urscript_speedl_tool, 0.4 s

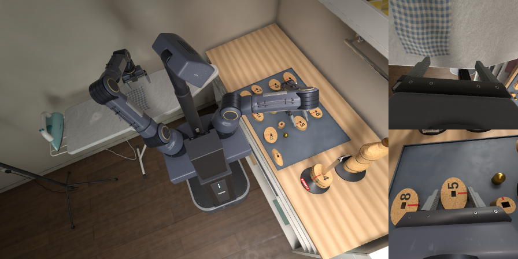R 406 1236 634, 29 64 -71, -93 0 -37, 67. L -512 959 830, 0 100 0, 95 0 32, 110. Base. Camera 1260, -17 87 46, 98 19 0

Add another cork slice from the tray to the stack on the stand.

speedl(in_tool([0.032, 0.000, -0.022, 0.00, 0.00, 0.00]), a=5) # right
rq_move(112) # right
speedl(in_tool([0.000, 0.001, 0.000, 0.00, 0.00, 0.00]), a=5) # left
rq_move(0) # left
set_base([0.000, 0.000, 0.000])
